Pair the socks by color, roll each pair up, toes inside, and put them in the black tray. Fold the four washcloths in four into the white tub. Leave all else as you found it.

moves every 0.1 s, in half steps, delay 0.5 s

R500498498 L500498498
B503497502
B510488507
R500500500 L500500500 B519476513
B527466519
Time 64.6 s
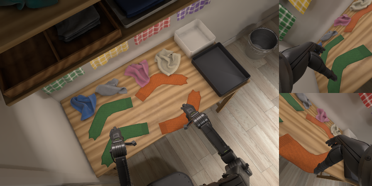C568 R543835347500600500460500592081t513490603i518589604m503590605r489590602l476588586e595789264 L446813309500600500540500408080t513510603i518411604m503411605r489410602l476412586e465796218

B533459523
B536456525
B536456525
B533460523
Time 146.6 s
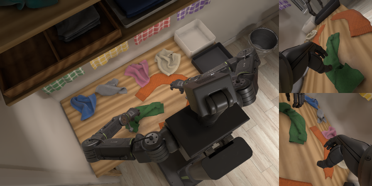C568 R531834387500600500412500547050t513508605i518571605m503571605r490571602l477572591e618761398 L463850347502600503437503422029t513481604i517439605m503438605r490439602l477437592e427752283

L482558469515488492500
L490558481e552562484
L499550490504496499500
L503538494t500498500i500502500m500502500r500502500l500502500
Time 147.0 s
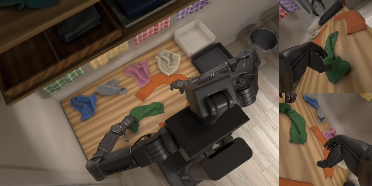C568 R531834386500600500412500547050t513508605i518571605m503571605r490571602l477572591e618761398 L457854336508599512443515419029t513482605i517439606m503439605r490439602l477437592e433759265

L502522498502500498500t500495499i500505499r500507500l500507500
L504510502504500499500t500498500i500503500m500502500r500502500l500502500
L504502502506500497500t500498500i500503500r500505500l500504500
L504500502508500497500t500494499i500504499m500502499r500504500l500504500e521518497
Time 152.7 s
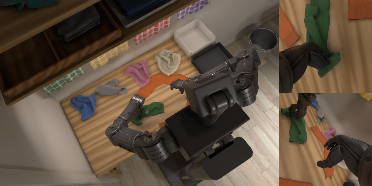C568 R531834386500600500412499548050t513508605i518571605m503571605r490571602l477572591e618761398 L464862348462567437465426442001t514467603i518453605m503452604r490457602l477456592e449776306

hold
Rt504502500i500503500
Rt525515499i501513498m500509501r500504500l500501500
Rt543535489i502533490m500528499r499514500l498507498
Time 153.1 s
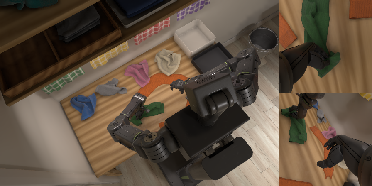C568 R531834386499600500412499547050t513508605i518571605m503571605r490571602l477572591e618761398 L465863349459562433468421447001t514467603i518453605m503452604r490457602l477456592e450776310

Rt540553473i503538484m500544490r497536491l495515494
Rt515559463i503532480m501544481r496540484l492521488
Rt490548467m501528482r497531482l493520486
Rt487526481l495516486
Rt492509494i501501499m500503497
Rt499496506i501495505m500484512r500493505l499502498
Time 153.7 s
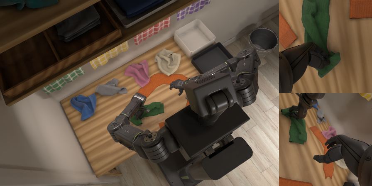C568 R531834386499600500412499547050t529516605i518580604m503577606r490574603l477573591e618761398 L465863349459562433468421447001t514467603i518453605m503452604r490457602l477456592e450776310

Rt494490512i502486512m500436516r502455518l502481513
Rt486485514i502482514m500411485r505419497l509444510
Rt480486510i501481512m501431453r506426462l513432482
Rt484490506m500471456r500460451l510454460
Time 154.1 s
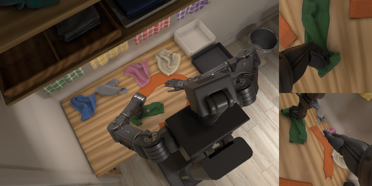C568 R531834386499600500412499547026t552584564i522618584m504626588r486619585l468599576e618761398 L465863349459562433468421447001t514467603i518453605m503452604r490457602l477456592e450776310

Rt492496501i500492504r501492470l506485467
Rt498498499m500500494r501500488l503500485
Rt500498500m500501495r500501495
Rt500498500r500501497l501500497
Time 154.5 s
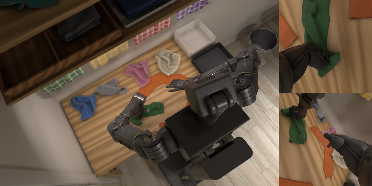C568 R531834386499600500412499547000t543576575i524606595m504562601r491571601l471577587e618761398 L465863349459562433468421447001t514467603i518453605m503452604r490457602l477456592e450776310

R497504490502502502500 L500498500500502500500
R489510474504504502500t499499500l500500499 L501496504500506500500
R480522453505508505500 L505496511500512500500e503492523
R470532432507510509500 L508496517500516500500e506488531
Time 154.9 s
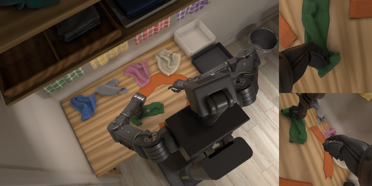C568 R531834386499600500412499547000t528568579i524593602m504533557r492531552l481531548e618761398 L465863349459562433468421447001t514467603i518453605m503452604r490457602l477456592e450776310

R466538419509512511500 L509498521500518500500e510490533
R461540412509514511500 L509500525500518500500
R459540412509514511500 L509502523500518500500
R456542414509514511500e445574437 L507504521500518500500
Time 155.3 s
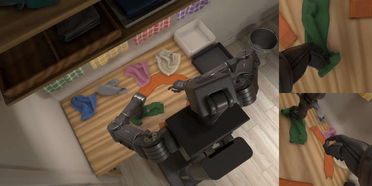C568 R530835385499600501412498548000t528566579i524592602m504534553r492532549l482531546e618762397 L465863349458562434468421447001t514467603i518453605m503452604r490457602l477456592e450776310

R454542416511514511500e442570432 L508504517500516500500
R452542415511514511500e441566424 L506504513500512500500
R450542417511514511500e451566405 L505502509500508500500
R445540421509514511500e458562388
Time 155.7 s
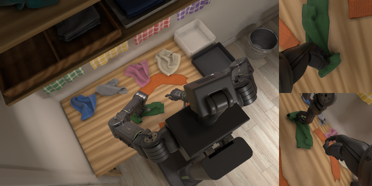C568 R525841373494600506416492554000t527565579i524592602m504534553r492532549l482531546e612775390 L466863353452562438463421451001t514467603i518453605m503452604r490457602l477456592e452774315

R443540424509514511500e461556374
R440542428509514511500e453544375 L500500498
R436542434511514511500
R427540441511514511500
